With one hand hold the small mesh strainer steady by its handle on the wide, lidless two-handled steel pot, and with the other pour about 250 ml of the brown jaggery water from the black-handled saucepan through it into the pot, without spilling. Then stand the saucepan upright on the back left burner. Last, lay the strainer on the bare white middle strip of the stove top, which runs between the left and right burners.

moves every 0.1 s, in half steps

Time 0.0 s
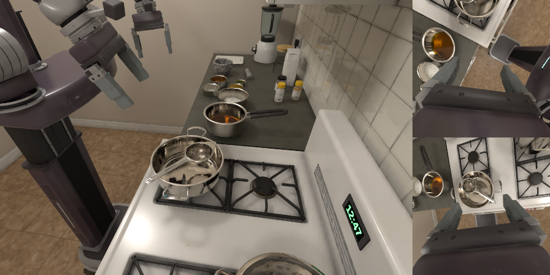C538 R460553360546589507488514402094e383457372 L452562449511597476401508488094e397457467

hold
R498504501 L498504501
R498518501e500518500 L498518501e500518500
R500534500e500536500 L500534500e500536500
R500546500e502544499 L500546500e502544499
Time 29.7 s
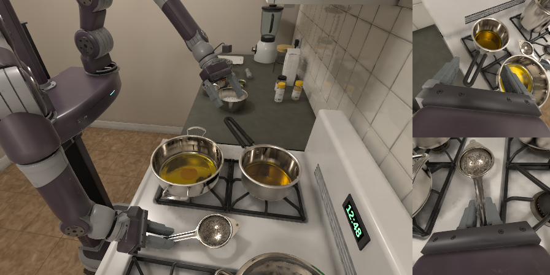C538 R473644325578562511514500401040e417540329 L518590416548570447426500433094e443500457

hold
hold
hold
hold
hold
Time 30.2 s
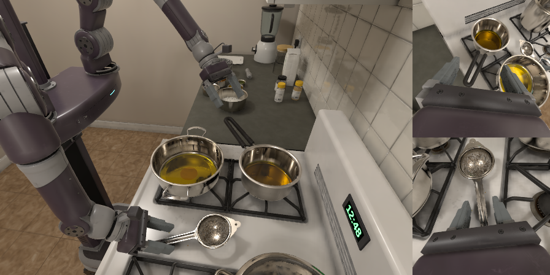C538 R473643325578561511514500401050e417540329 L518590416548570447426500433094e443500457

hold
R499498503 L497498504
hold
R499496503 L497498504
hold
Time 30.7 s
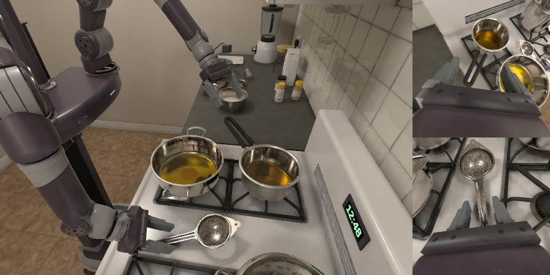C538 R474643326578561511514500401050e417540330 L518590416548570447426500433094e443500457

hold
R496492502
R494482501
R489466501
R485452501
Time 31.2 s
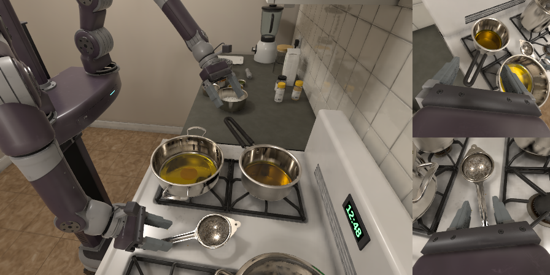C538 R472638325578561511514500401050e416536330 L518590416548570447426500433094e442500457

R482438501
R479428500
R477418499
R477414499500498500540
R477414499500498500540
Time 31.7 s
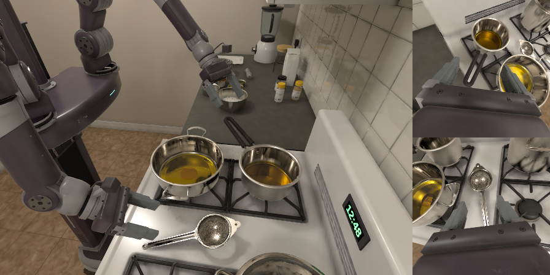C538 R467620325578562510514499401068e409517334 L518590416548570447426500433094e443500457

R479420500502500499526
R484438500
R491460500
R496480500500498500500
hold
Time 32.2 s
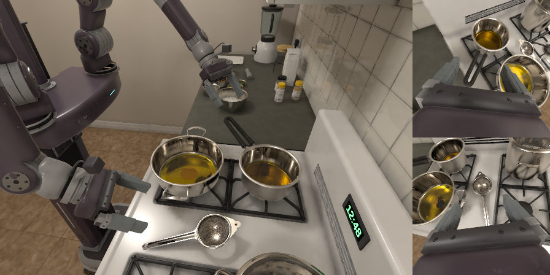C538 R464606324578561511514500401094e403506339 L518590416548570447426500433094e443500457

hold
R498498501500500500500
hold
hold
hold
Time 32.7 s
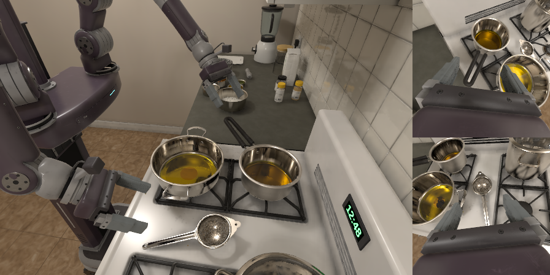C538 R464606324578561511514500401094e403506339 L518590416548570447426500433094e443500457

hold
hold
hold
hold
hold
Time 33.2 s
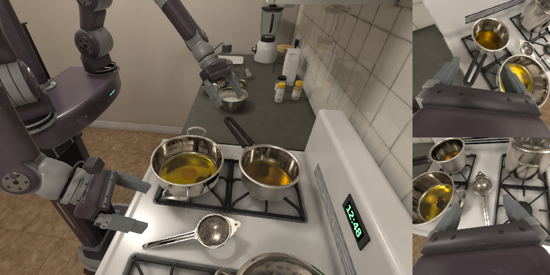C538 R464606324578561511514500401094e403506339 L518590416548570447426500433094e443500457

hold
hold
hold
hold
hold
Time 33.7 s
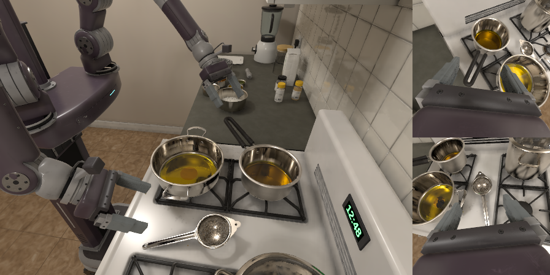C538 R464606324578561511514500401094e403506339 L518590416548570447426500433094e443500457

done
